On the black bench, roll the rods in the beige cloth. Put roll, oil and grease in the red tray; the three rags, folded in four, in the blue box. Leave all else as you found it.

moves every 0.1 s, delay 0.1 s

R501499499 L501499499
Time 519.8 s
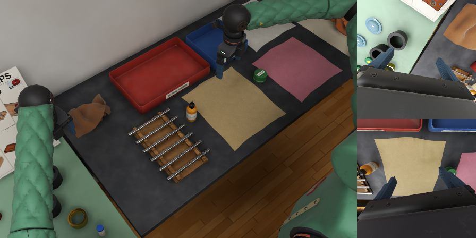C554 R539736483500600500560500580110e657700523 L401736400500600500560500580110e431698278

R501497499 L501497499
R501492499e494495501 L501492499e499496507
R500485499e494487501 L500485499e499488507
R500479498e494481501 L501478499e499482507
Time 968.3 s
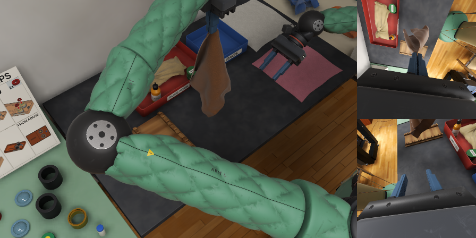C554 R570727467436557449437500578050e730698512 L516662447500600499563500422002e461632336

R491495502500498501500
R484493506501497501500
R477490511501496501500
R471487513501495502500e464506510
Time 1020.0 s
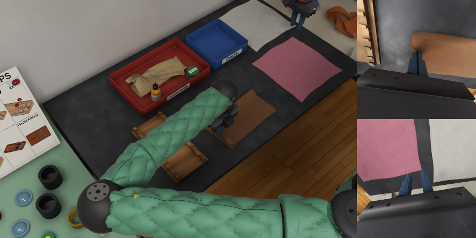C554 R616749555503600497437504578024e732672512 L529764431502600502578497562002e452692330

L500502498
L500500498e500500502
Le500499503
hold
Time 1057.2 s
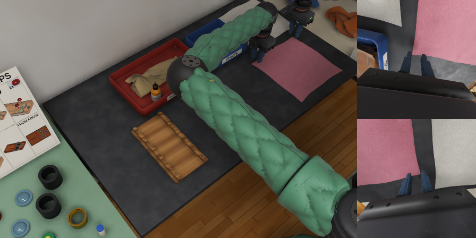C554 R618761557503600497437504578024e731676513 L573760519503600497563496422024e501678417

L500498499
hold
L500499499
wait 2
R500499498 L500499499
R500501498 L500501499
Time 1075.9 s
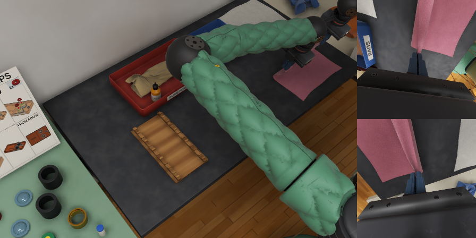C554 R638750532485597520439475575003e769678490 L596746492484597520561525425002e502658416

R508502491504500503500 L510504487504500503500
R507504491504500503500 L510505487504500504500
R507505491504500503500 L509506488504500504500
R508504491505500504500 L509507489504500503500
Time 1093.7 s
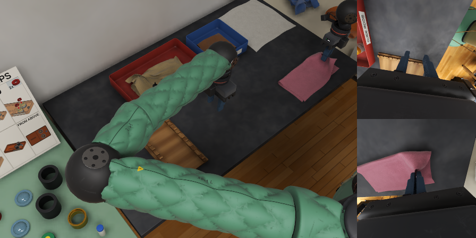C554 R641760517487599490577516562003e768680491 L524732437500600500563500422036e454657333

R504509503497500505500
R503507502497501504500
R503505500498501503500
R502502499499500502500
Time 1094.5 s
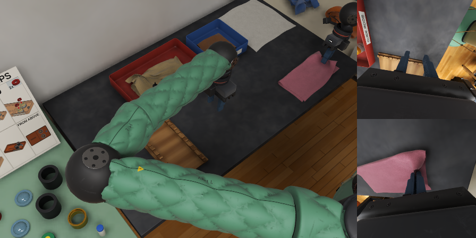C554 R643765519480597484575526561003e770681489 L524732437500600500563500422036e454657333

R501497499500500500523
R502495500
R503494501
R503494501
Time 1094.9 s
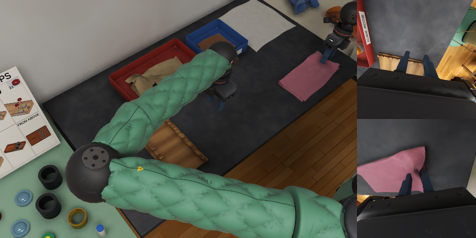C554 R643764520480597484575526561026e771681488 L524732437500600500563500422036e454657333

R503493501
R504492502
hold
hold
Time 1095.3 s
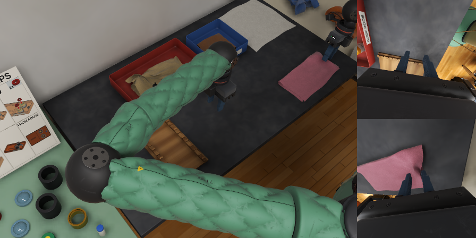C554 R645762521480597484575526561026e772681487 L524732437500600500563500422036e454657333

hold
hold
R500496499501500499522
R500494498
R500491497502500498500
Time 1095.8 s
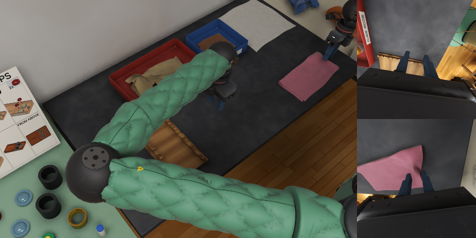C554 R645761521481597485575525561026e772681487 L524732437500600500563500422036e454657333

R499489497503500496500
R496487495503500496500
R492487491503500496500e488496511
R486488485504500495500e483495516
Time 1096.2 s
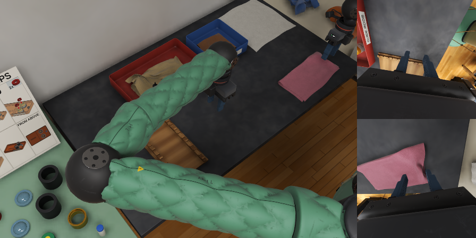C554 R643756519486598489577518562048e770680489 L524732437500600500563500422036e454657333

R480489480504500495500
R478490478504500496500
R477491478503500496500
R477494477503500496500
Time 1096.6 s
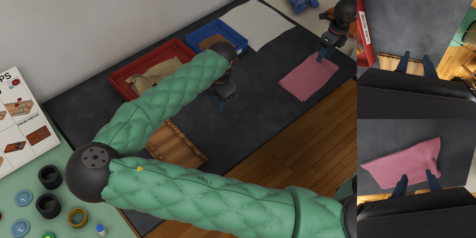C554 R635753511492600494578510562048e764679494 L524732437500600500563500422036e454657333

R477497477503500497500
R477500476502500497500e469498521
R476503476502500497500e465498522
R476505477e465499521
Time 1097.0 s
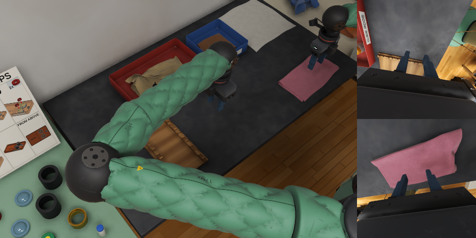C554 R625753502497600498578503562048e753678502 L524732437500600500563500422036e454657334

R476507476501499498500
R477507477502499498500
R478507478502500498500
R480507479
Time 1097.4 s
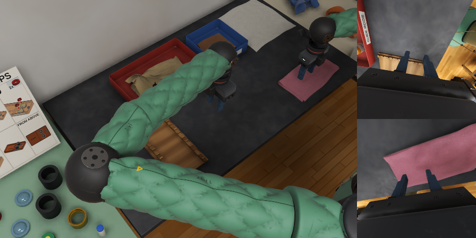C554 R614756492501600500578499563048e738678510 L524732437500600500563500422036e454657334

R483505482501500499500
R488503487501500499500
R492501491
hold
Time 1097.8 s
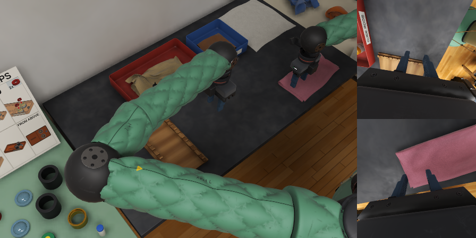C554 R607759486503600502578497563048e726680515 L524732437500600500563500422036e454657334

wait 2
R500499499
hold
R500499499
R500499499
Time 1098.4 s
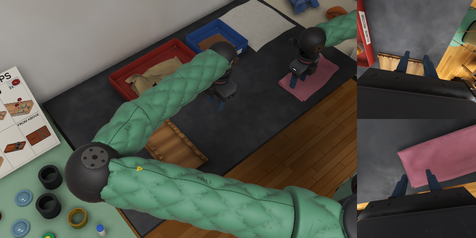C554 R607759485502600502578497563048e726680515 L524732437500600500563500422036e454657334

hold
hold
R500500499e495498502
R500502499
R500504499
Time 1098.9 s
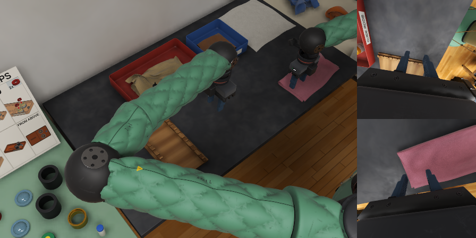C554 R607760486502600502578497563048e726680515 L524732437500600500563500422036e454657334

R501506499
R501507499
R501508499
R501506500
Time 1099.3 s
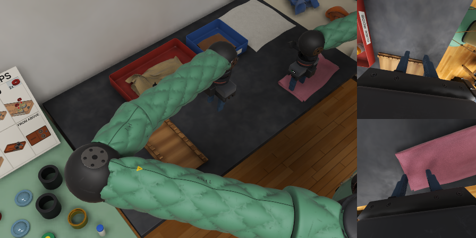C554 R608763486502600502578497563048e726681515 L524732437500600500563500422036e454657334

R500504500
R500503499
R500503498
R500503499
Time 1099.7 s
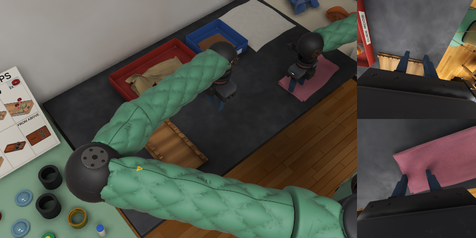C554 R608766486502600502578497563048e726682515 L524732437500600500563500422036e454657334

R500502499
R500502499
hold
hold
R502502500501500499484
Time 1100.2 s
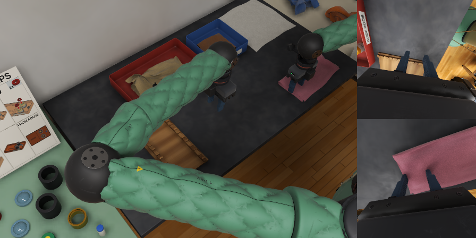C554 R608766486502600501578498563048e726682515 L524732437500600500563500422036e454657334

R503502501
R504502502
R505502502501500499500
hold
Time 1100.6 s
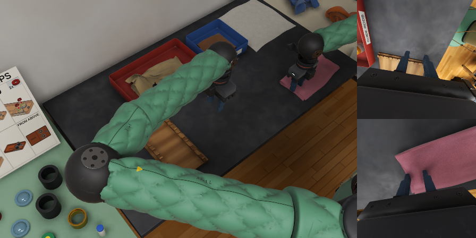C554 R608766487502600502578497563032e726682515 L524732437500600500563500422036e454657334

R502502500 L500498499
hold
hold
R502502500500500499514
R504502501
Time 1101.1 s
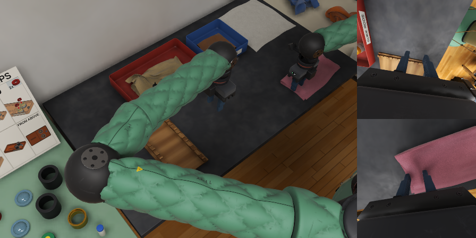C554 R609766487502600502577497563032e727682515 L524732437500600500563500422036e454657334

R504502502
R503502501
hold
R502502500
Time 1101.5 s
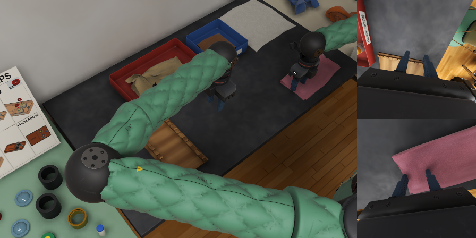C554 R610766488502600502577497563046e729682514 L524732437500600500563500422036e454657334

hold
hold
R501503499500501500500
R500503499499501501500
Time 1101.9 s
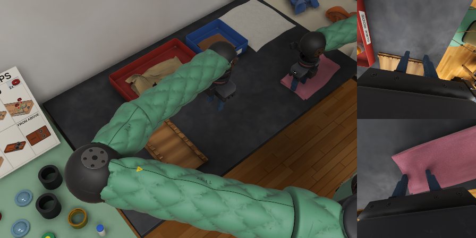C554 R610766488502600502578497563046e729682514 L524732437500600500563500422036e454657334

R500503499499500501500
hold
R501503499500500500500
hold
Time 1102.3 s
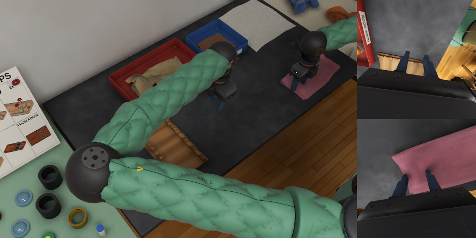C554 R610767488500600500578500563046e730683513 L524732437500600500563500422036e454657334

hold
R501503499501500499490
R501503500501500499490
R502503500501500499490
R503503500501500499490
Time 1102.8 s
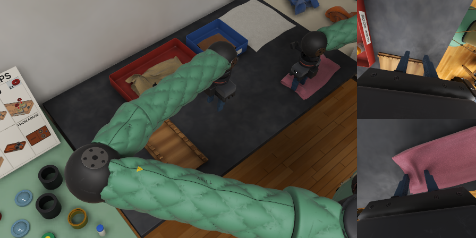C554 R610767488500600500578500563037e730683513 L524732437500600500563500422036e454657334

hold
R502503500
hold
hold
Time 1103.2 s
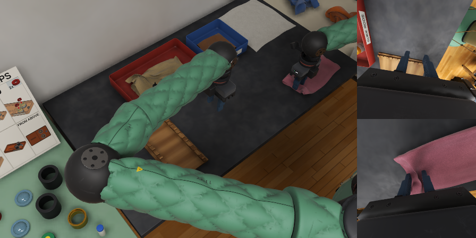C554 R611767488500600501578499563028e731683513 L524732437500600500563500422036e454657334

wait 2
R502503500500501499490
R503503501500501498490
R503503501501500498490
R503503501501500499491
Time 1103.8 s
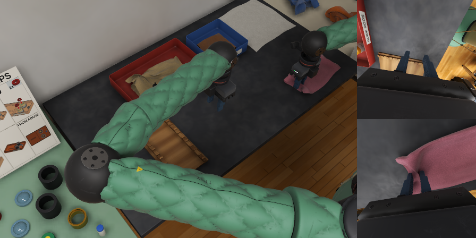C554 R611767489501600501578499563014e731683513 L524732437500600500563500422036e454657334

R502503500501500499493
R502503500500500499494
R501503499
hold
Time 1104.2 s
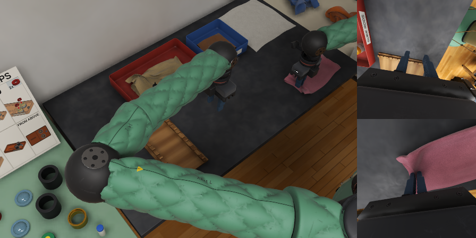C554 R612766489502600501578498563005e731683513 L524732437500600500563500422036e454657334

hold
hold
R500503498500500500490
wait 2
R501501499
R502499500
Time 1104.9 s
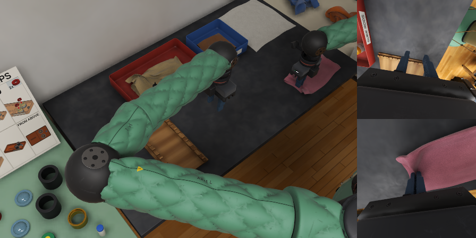C554 R612766489501600501578498563003e731683513 L524732437500600500563500422036e454657334

R502495500e497497501
R503491501e499493501
R504487502e502494500
R504484502500500501500 Le500500503
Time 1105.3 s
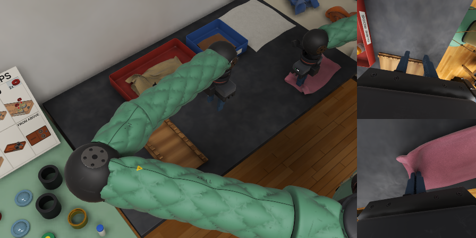C554 R612765490501600501578498563002e732681513 L524732437500600500563500422036e454657334

R504483502e505496498
R505485503499500501500
R506488504498500501500
R505486506498500502500
